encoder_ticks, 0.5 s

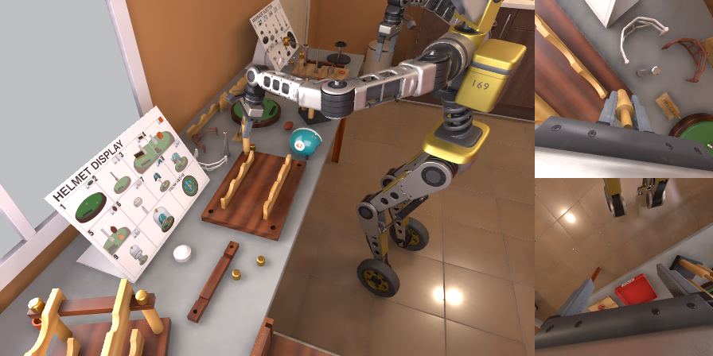R joints 96 42 -79 125 -78 100 -96, 331 -129 250, 0 0 -100, 0 100 0, 110. L joints 78 66 -83 72 -107 79 -112, 503 521 124, 14 22 -97, 86 -51 1, 23. Torso joints 404. Base. Camera -191 1199 785, 49 -56 -67, -75 -66 0
3139,2531,1153,3469,1166,3185,954,110,2941,2800,1099,2872,828,2941,771,23,404,0,0,2048

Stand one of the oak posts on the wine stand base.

3139,2531,1153,3468,1166,3185,954,110,2918,2792,1094,2859,827,2913,773,0,404,0,0,2048
